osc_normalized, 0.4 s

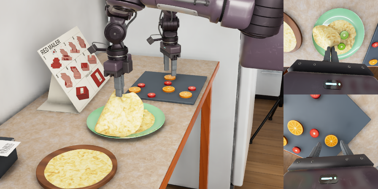R 499 -407 48, 0 0 -100, 68 -73 0, 63. L 520 47 130, -1 0 -100, -3 -100 0, 3. Base. Camera -18 1105 644, 36 -84 -41, -92 -38 -3

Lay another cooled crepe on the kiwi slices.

[0.000, 0.000, 0.000, 0.000, 0.000, 0.000, -0.15, -0.007, -0.395, -0.276, 0.000, 0.000, 0.000, 0.98, 0.000, 0.000, 0.000]
